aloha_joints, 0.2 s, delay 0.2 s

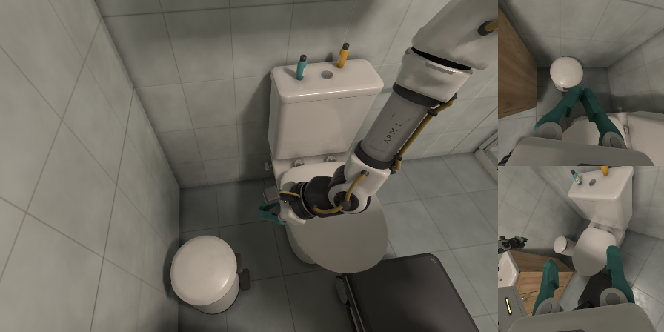R joints 1 9 -6 145 -87 -49 -122, 382 -72 1042, 40 69 -59, 65 -68 -35, 72. L joints 42 54 -20 123 -2 -37 -151, 239 570 859, 23 64 -73, 96 -28 6, 0. Torso joints 714. Camera 13 636 1357, 57 -8 -82, -14 -99 0
[0.738, 0.938, -0.349, 2.155, -0.037, -0.644, -2.641, 0.00, 0.020, 0.163, -0.102, 2.534, -1.520, -0.848, -2.131, 1.00, 0.714]

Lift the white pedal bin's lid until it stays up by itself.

[0.555, 1.081, -0.435, 2.068, 0.102, -0.610, -2.583, 0.00, 0.020, 0.156, -0.102, 2.536, -1.527, -0.848, -2.123, 1.00, 0.713]
